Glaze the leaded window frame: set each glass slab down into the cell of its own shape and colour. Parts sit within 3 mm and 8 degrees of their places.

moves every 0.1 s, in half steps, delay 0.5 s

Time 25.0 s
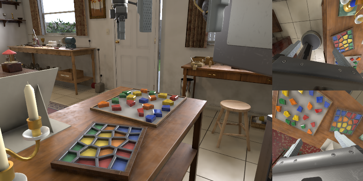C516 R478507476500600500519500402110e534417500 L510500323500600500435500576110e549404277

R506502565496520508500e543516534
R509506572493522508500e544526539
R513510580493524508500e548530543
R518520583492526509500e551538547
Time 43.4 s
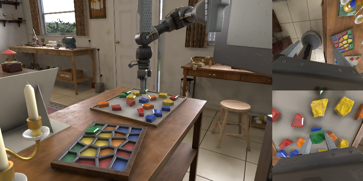C516 R503582513500600501526500596045e550482531 L510500323500600500435500576110e549404277

R448498385
R448498385
R448498385
R444500383
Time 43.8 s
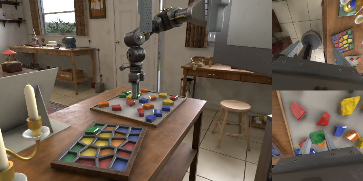C516 R492582489500600501526499597045e528483523 L510500323500600500435500576110e549404277

R445500385e413502406
R445500385
R445498385
R448500385
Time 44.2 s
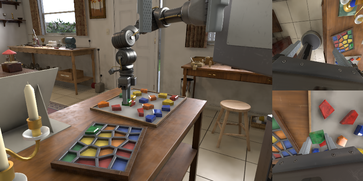C516 R482582469500600501526499597045e513485513 L510500323500600500435500576110e549404277

R447500386
R447502386
R445502385
R447504383
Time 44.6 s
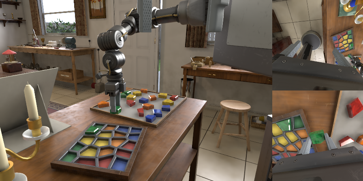C516 R471582446500600501525499597045e495486494 L510500323500600500435500576110e549404277

R448506388
R449510389
R450512391
R455514406
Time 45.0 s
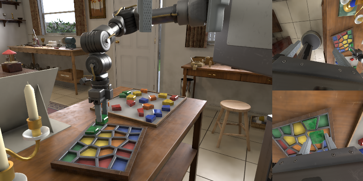C516 R460582423500600501526499597045e483488472 L510500323500600500435500576110e549404277

R464514426
R477512452
R488506479498498501500
hold
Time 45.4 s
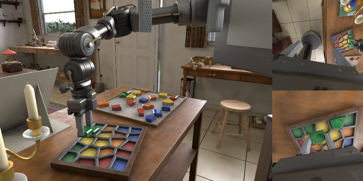C516 R450584399500600501526499597045e478491446 L510500323500600500435500576110e549404277

hold
R501498502
R501502502
R501514502502502499500
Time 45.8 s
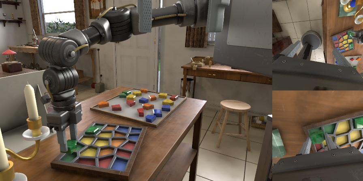C516 R442587383500600501525499597045e479493425 L510500323500600500435500576110e549404277

R501528502
R503528500
R501522502
R500516500
